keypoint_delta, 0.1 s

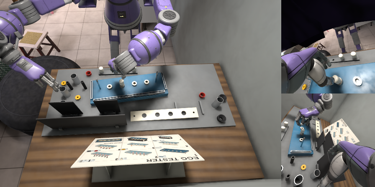R -398 564 374, 0 100 0, 88 0 -48, 96, tips 15 -12 123, 23 106 124, 6 106 125, -10 40 66. L -97 645 482, 1 100 -1, 56 -1 -83, 34, tips 15 -22 124, 24 -71 125, 6 -71 125, -10 -40 66. Base. Camera 797, 1 87 49, 100 -1 0

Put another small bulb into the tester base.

R501500500499500500499500500t500500500i500500500m500500500r500500500 L501504510513500509483499494t500501500i500499500m500498500r500500500 B500500500
